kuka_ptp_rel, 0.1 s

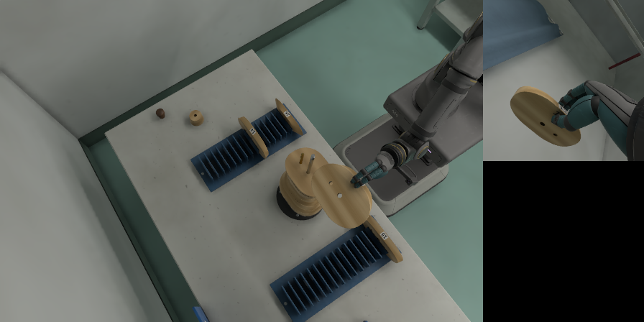R joints -18 9 3 129 20 -73 -15, 556 121 410, 97 -1 -24, 24 0 97, 13, tips 13 26 104, 18 51 105, 4 52 104. Torso joints 484. Base. Camera 895 234 1302, -15 -33 -93, -84 54 -6

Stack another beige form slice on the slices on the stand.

PTP_REL {A1 2.30, A2 0.17, A3 -2.08, A4 1.28, A5 -4.09, A6 -3.49, A7 3.34}
GRIP(0.3)
